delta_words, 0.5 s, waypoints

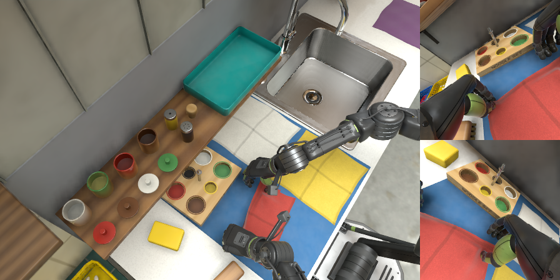R 162 1013 377, 14 97 -19, -86 22 47, 41, tips 15 19 125, 21 75 125, 4 75 125, -13 75 122, -28 77 109. L 87 1012 209, 5 100 9, 88 0 -48, 0, tips 14 -41 124, 19 -52 126, 3 -51 125, -13 -47 121, -28 -49 109. Base. Camera 1038, 0 88 48, 100 0 0

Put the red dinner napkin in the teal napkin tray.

R right 5 up 7 near 1 tipaway 12 tipleft 23 open 1t500500500i500500500m500499500r500500500l500499500 L right 0t503480492i500514494m501505497r500500500l500500500 B500500500
